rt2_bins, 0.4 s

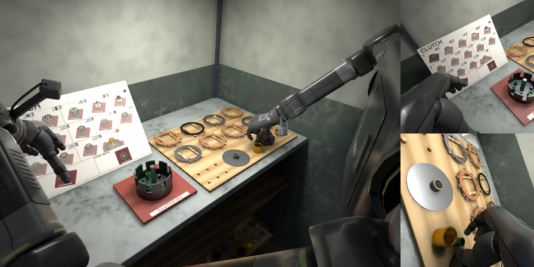R 349 -498 797, 6 -33 -94, 98 19 0, 15, tips 15 26 124, 15 69 125, 6 43 74, -10 40 66, -21 39 60. L 593 146 1014, -17 -30 -94, -87 49 0, 96, tips 15 12 123, 21 -106 124, 4 -106 125, -13 -107 122, -28 -104 102. Base. Camera 132 371 1349, 41 -74 -52, -87 -50 2

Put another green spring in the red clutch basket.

0 128 128 124 128 128 128 222 128 131 128 128 126 128 128 128 128 128 128 128 128 128 128 128 128 128 128 128 128 0 128 128 128 128 128 128 128 128 128 128 128 128 128 128 128 128 128 128
